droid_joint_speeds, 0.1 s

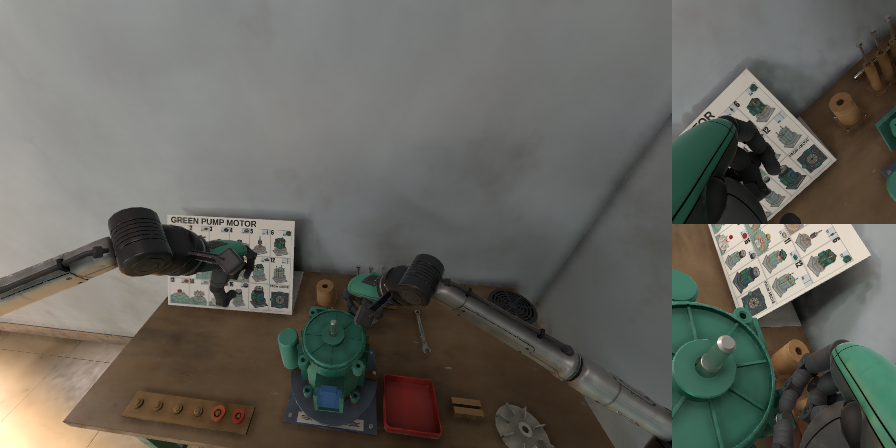R joints 44 35 -60 110 43 -65 18, 438 -5 212, 0 0 -100, 71 71 0, 0, tips 16 36 107, 20 56 108, 7 45 71, -10 41 63, -21 40 57. L joints 24 75 -25 137 53 -71 46, 400 232 317, 1 -1 -100, -99 15 -1, 21, tips 17 -22 106, 17 -72 107, 7 -43 74, -10 -40 66, -21 -39 60. Torso joints 375. Base. Camera 98 11 692, 82 9 -57, 11 -99 0

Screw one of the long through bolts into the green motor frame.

[0.00, 0.00, 0.00, 0.00, -0.01, 0.00, 0.00, 1.00, -0.016, -0.116, 0.049, -0.026, 0.110, 0.058, 0.000, 0.000, 0.000, 0.000, 0.000, 0.000, 0.000, 0.000, 0.000, -0.01, 0.02, 0.01, 0.00, 0.01, 0.02, 0.00, 0.78, 0.000, 0.000, 0.000, 0.000, 0.000, 0.000, 0.000, 0.000, 0.000, 0.000, 0.000, 0.000, 0.000, 0.000, 0.000, 0.000, 0.000, 0.000, 0.00]
